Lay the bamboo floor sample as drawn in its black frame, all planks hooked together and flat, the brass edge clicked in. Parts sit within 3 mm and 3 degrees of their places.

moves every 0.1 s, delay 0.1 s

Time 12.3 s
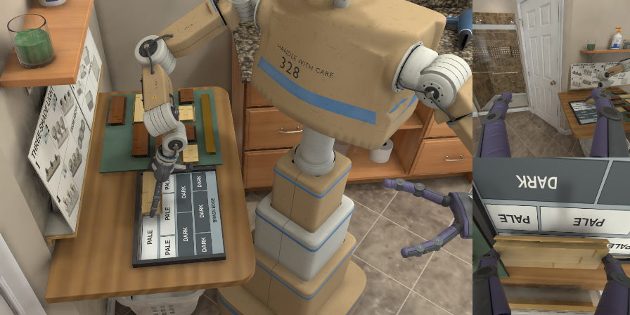C545 R440770479465593496512500401126t500414639i500586639e447683527 L573665377400507502501498600126t500575646i500426647e657691418

R501501499
hold
R501499500
hold
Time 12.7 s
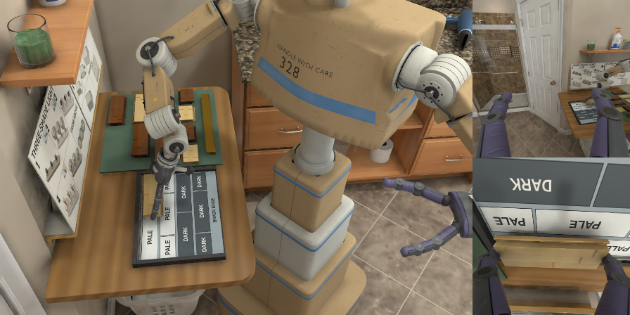C545 R441771478465594496512500401126t500414639i500586639e447683526 L573665377400507502501498600126t500575646i500426647e657691418

R500498501
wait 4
R500499502
hold
hold
R500499502
hold
hold
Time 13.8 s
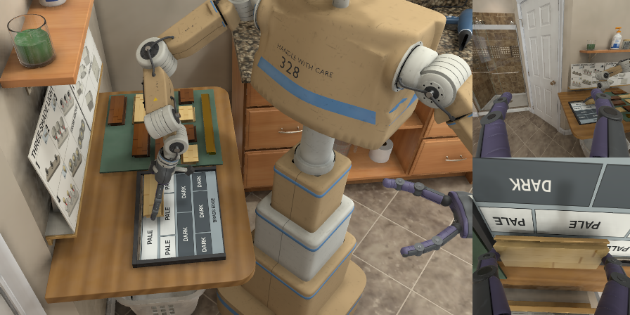C545 R441771479465594496512500401126t500414639i500586639e447683527 L573665377400507502501498600126t500575646i500426647e657691418

R497502501
R493506502
R492507502
R493506502
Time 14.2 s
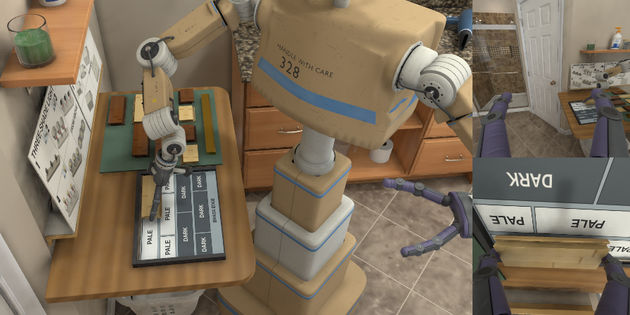C545 R438773479465594496512500401126t500414639i500586639e447684527 L573665377400507502501498600126t500575646i500426647e657691418

R494505501499501500500
R495504501
R497503501
R499503501
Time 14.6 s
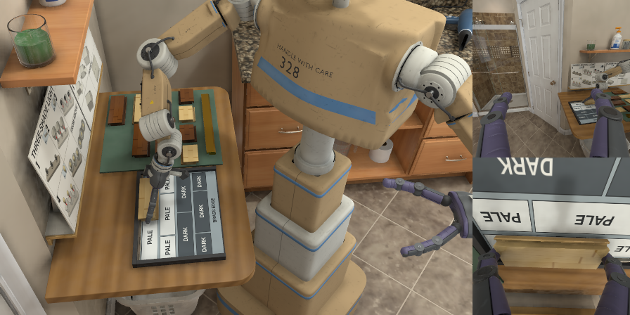C545 R437776479465594496511500401126t500414639i500586639e448684528 L573665377400507502501498600126t500575646i500426647e657691418

R498503501
hold
hold
R497502502t500519508i500471510
Rt500506503i500491504
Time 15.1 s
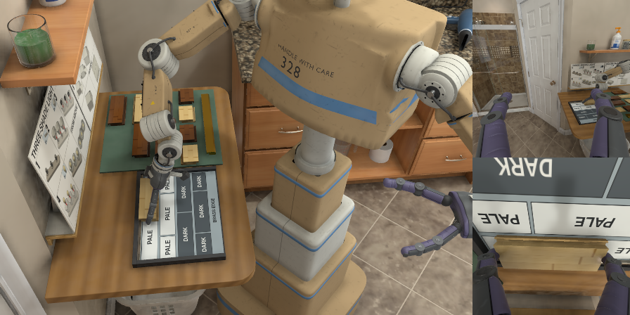C545 R437776478465594496511500401126t500413638i500585639e448685528 L574665377400507502502498600126t500575646i500426647e657691418

R496503502t500499499i500501499
Rt500497498i500503498
Rt500496496i500504497
Rt500495496i500505497
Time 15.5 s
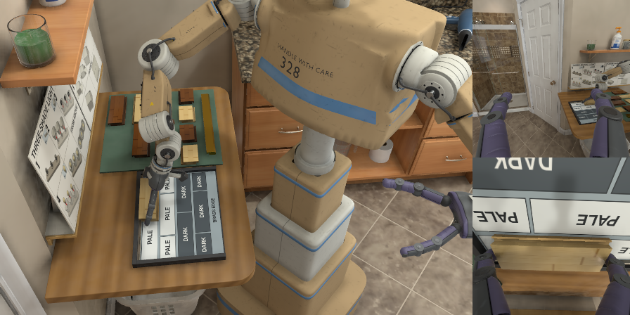C545 R435777478465594496511500401126t500410636i500590636e448685528 L573665377400507502501498600126t500575646i500426647e657691418

Ri500505497
Ri500503498
hold
hold
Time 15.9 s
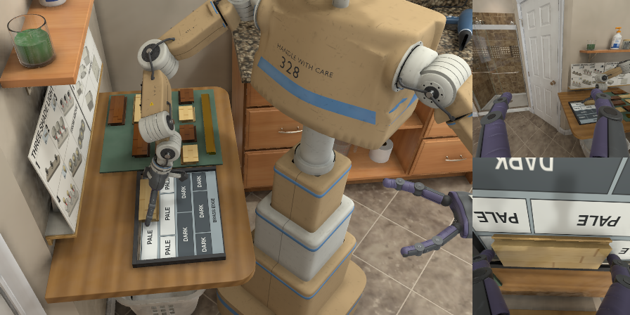C545 R436777479465594496511500401126t500406633i500594634e448685528 L573665377400507502501498600126t500575646i500426647e657691418

R500491501t500511508i500488508
R500482503501499500500t500511509i500488509
R498478513503496500500t500511508i500489507
R495480525506493499500t500511507i500487507
R493487533510488497500t500512505i500487506e489485512
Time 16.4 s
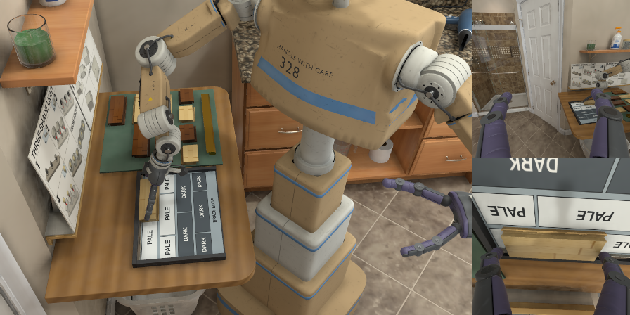C545 R435771482465594497515502401126t500418642i500582642e445681531 L573665377400507502502498600126t500575646i500426647e657691418

R493492537514483496500i500489504e489480508
R492495541516481496500t500507501i500490502e489477508
R491495545516481495500i500487500e490478510
R491495547515481494500t500504500i500488500e490479515
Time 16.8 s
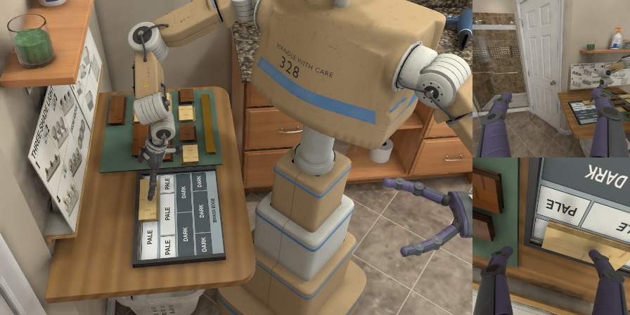C545 R432768498469595508539520410121t500430646i500568647e440672536 L573665377400507502502498600126t500575646i500426647e657691418

R492495546515481493500t500509500i500489500
R491495547515481492500t500510500i500488500
R491495547515481492500t500509500i500488500
R492495546514481492500t500507500i500488500
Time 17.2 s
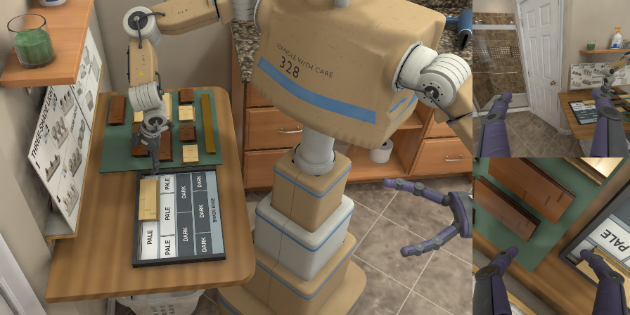C545 R428766518474595520565532431095t500440646i500552647e437667545 L573665377400507502502498600126t500575646i500426647e657691418

R492495546513481491500t500507500i500488500
R492495546513481490500t500508500i500495500
R491495547513481489500t500508500i500495500
R491495546513481489500t500509500i500496500
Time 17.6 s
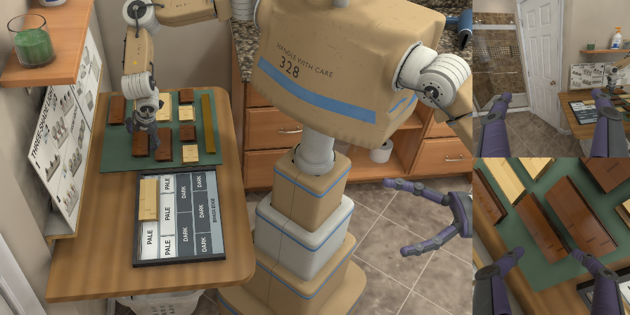C545 R425764537480593532585533459075t500450646i500541647e436664555 L573665378400507502502498600126t500575646i500426647e657691418

R491495546512481488500t500509500
R492496544512482488500t500499500i500499500
R493496542512482487500t500504499i500489498
R494497535511482487500t500504500i500499500e500498503
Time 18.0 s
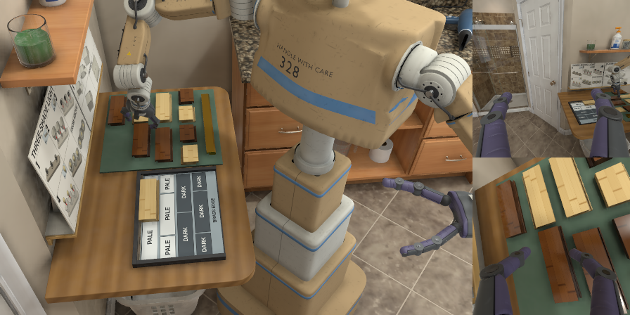C545 R421763556485589543597522489065t500456646i500538647e436662562 L573665378400507502502498600126t500575646i500426647e657691418

R494498532510483487500e499498498
R494500536507488491500t500503500i500505501e502500511
R493502544504494495500
R493507546
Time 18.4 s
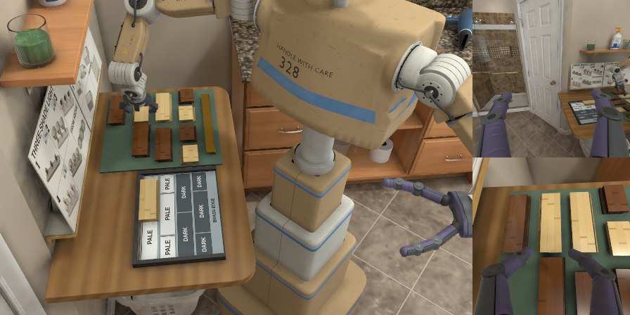C545 R418763572490585552599506511058t500462646i500537647e437662568 L573665377400507502502498600126t500575646i500426647e657691418

R494509540
R496508529
R498504515500499501500
R499501507
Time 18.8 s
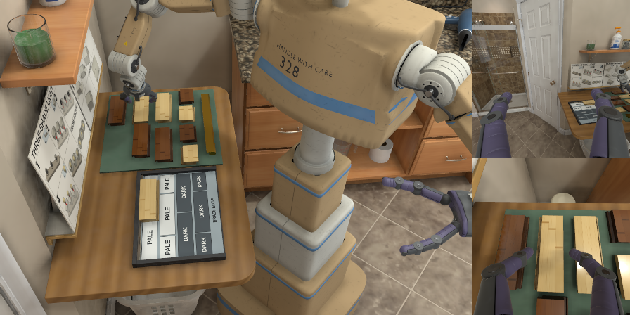C545 R416767586490585552599505512058t500462646i500537647e439663574 L573665378400507502502498600126t500575646i500426647e657691418

R500500504e502503504
Re502503504
hold
R501499501
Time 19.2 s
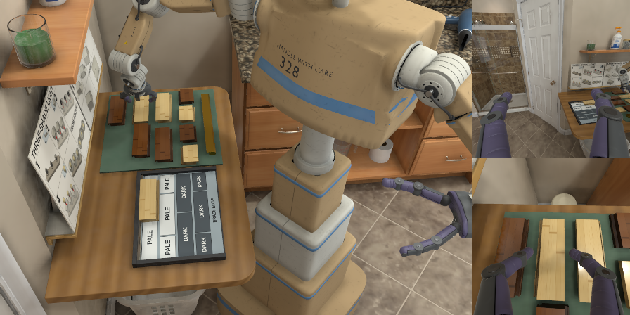C545 R415767588489584552599505512058t500462646i500537647e440664575 L573665378400507502502498600126t500575646i500426647e657691418

hold
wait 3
R501498499
hold
hold
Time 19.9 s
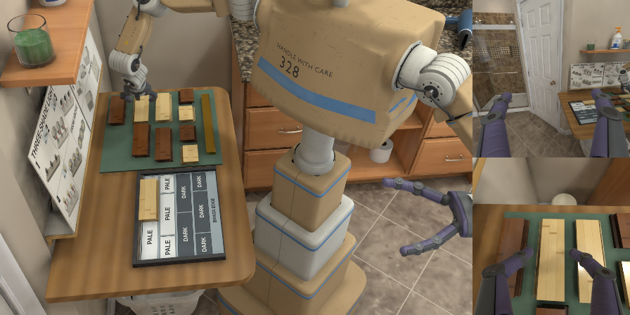C545 R415767587489585552599505512058t500462646i500537647e440663575 L573665378400507502501498600126t500575646i500426647e657691418

hold
R501504500
R502510499
R502513499
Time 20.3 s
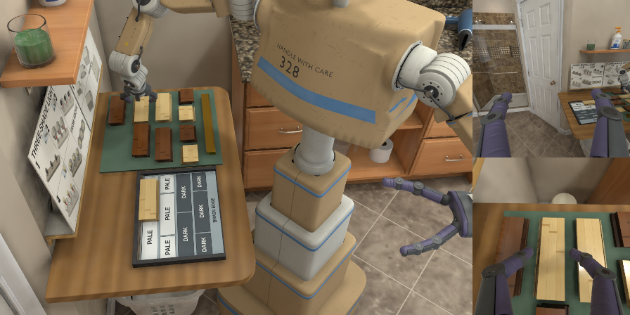C545 R416769587489585552599505512058t500462646i500537647e440665574 L573665378400507502501498600126t500575646i500426647e657691418

R501514499499501500500
R501512500
R501509500
hold
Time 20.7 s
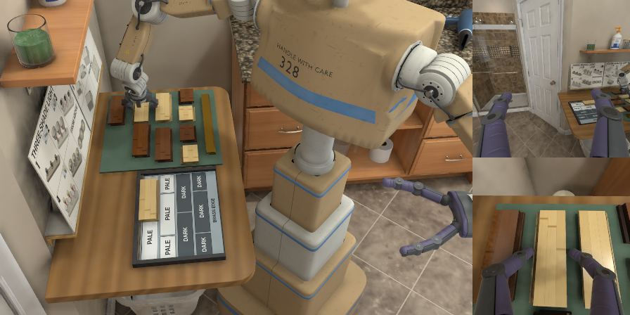C545 R416775587490585552599505511058t500462646i500537647e440668571 L573665378400507502501498600126t500575646i500426647e657691418

hold
R501499501
hold
Rt500506500i500494500
Rt500512500i500488500
Rt500512500i500488500
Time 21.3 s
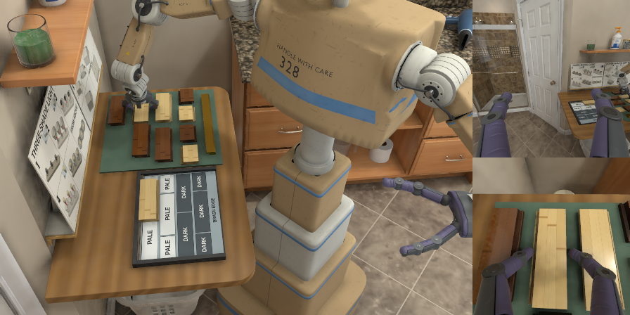C545 R416775586490585552599505511053t500465646i500535647e440669571 L573665378400507502501498600126t500575646i500426647e657691418

Rt500503499i500495499
Rt500511497i500483495
Rt500520493i500470489
Rt500525492i500465486
Rt500524492
Rt500525492i500464486
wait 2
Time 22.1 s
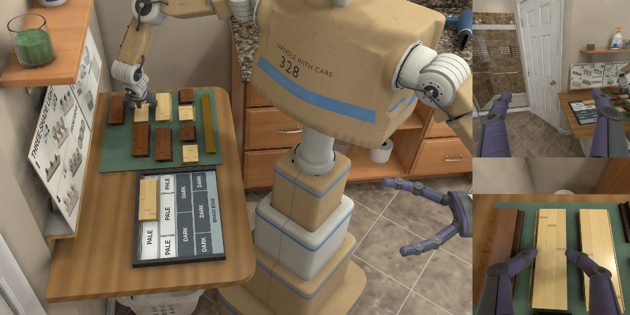C545 R416775587489585552599505511043t500470646i500530646e440669571 L573665378400507502501498600126t500575646i500426647e657691418

R500490500
R501480499
R503473493
R506472485500502500500
R508479476501514500500
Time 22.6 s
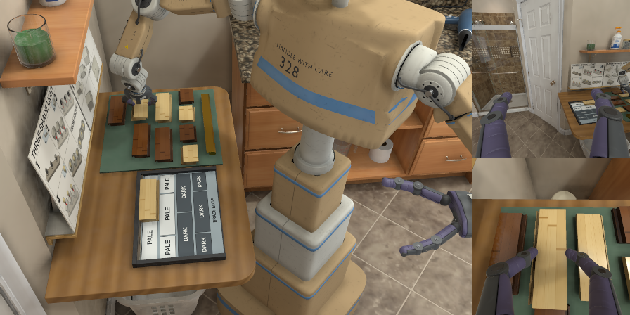C545 R416767584489585551599506511043t500470646i500530646e439663574 L573665378400507502501498600126t500575646i500426647e657691418

R510488468501528500500
R513494458501535500500e491508452
R516495451500536500500e493504449
R518495447500537500500e496502447
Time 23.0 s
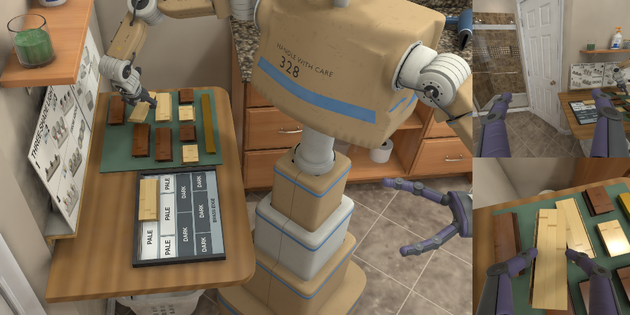C545 R421763569510585552596506473043t500470646i500530646e436665558 L573665378400507502501498600126t500575646i500426647e657691418

R518495447500537500500e500503450
R517495446500537500500e503504454
R517496446500537500500e506506460
R515497448500536500500e507506467
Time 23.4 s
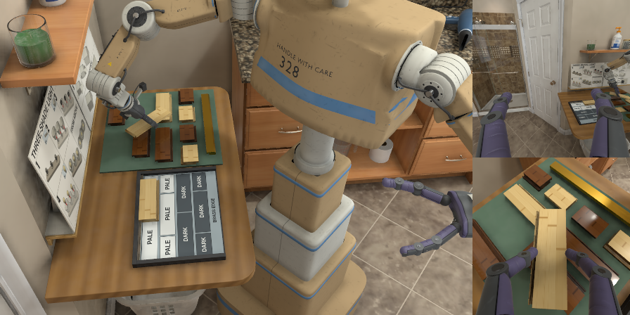C545 R429761547535585540569506428043t500470646i500530646e437666540 L573665378400507502501498600126t500575646i500426647e657692418

R514497447499537500500e506505474
R513498447499537500500e505504483
R513498447499538500500e503504493
R512500449497537499500
